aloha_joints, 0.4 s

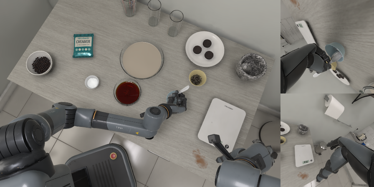R joints 92 45 -67 84 -113 80 -121, 619 3 406, 0 0 -100, 100 0 0, 96, tips 17 -13 122, 29 106 123, 6 107 125, -18 107 121. L joints 3 22 -29 94 -25 -52 -41, 590 280 82, 54 76 -35, -57 65 51, 0, tips 17 -40 123, 24 -56 124, 6 -54 123, -14 -43 57. Torso joints 716. Camera 364 108 1053, 6 23 -97, 95 -32 -1
[0.052, 0.392, -0.507, 1.641, -0.442, -0.909, -0.709, 0.00, 0.017, -0.040, 0.123, 0.024, -0.056, 0.124, 0.006, -0.054, 0.123, -0.014, -0.043, 0.057, 1.600, 0.788, -1.163, 1.468, -1.973, 1.398, -2.110, 1.00, 0.017, -0.013, 0.122, 0.029, 0.106, 0.123, 0.006, 0.107, 0.125, -0.018, 0.107, 0.121, 0.716]

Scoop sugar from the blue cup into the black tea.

[0.158, 0.366, -0.566, 1.572, -0.406, -1.106, -0.835, 0.00, 0.018, -0.052, 0.119, 0.024, -0.049, 0.122, 0.006, -0.049, 0.120, -0.013, -0.042, 0.057, 1.600, 0.788, -1.163, 1.468, -1.973, 1.398, -2.110, 1.00, 0.017, -0.013, 0.122, 0.029, 0.106, 0.124, 0.006, 0.107, 0.125, -0.018, 0.107, 0.121, 0.716]
